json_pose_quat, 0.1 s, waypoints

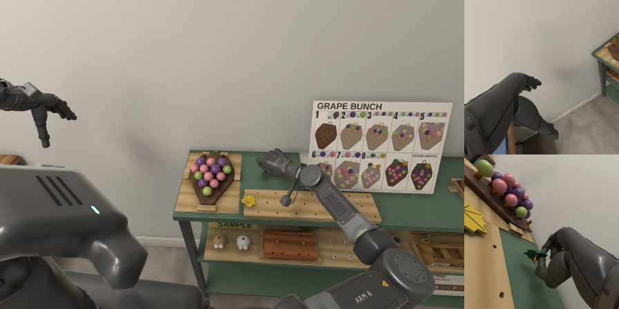R 607 -233 37, 52 27 -81, 40 76 51, 0, tips 17 38 106, 19 52 108, 7 45 62, -10 43 56, -22 42 51. L 466 332 290, 0 0 -100, -100 0 0, 96, tips 15 12 123, 21 -106 124, 4 -106 125, -13 -107 122, -28 -104 102. Base. Camera -26 -205 714, 71 10 -70, 11 -99 -2
{"right": {"position": [0.607, -0.233, 0.037], "rotation": [0.221, 0.269, 0.913, 0.215], "gripper": 0.000, "thumb": [0.017, 0.038, 0.106], "index": [0.019, 0.052, 0.108], "middle": [0.007, 0.045, 0.062], "ring": [-0.010, 0.043, 0.056], "little": [-0.022, 0.042, 0.051]}, "left": {"position": [0.466, 0.332, 0.290], "rotation": [0.001, 0.707, -0.708, 0.001], "gripper": 0.096, "thumb": [0.015, 0.012, 0.123], "index": [0.021, -0.106, 0.124], "middle": [0.004, -0.106, 0.125], "ring": [-0.013, -0.107, 0.122], "little": [-0.028, -0.104, 0.102]}, "base": [0.000, 0.000, 0.000]}

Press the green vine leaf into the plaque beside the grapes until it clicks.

{"right": {"position": [0.607, -0.234, 0.025], "rotation": [0.219, 0.270, 0.912, 0.218], "thumb": [0.019, 0.044, 0.104], "index": [0.020, 0.047, 0.104], "ring": [-0.010, 0.042, 0.056]}, "left": {"position": [0.466, 0.331, 0.290]}}
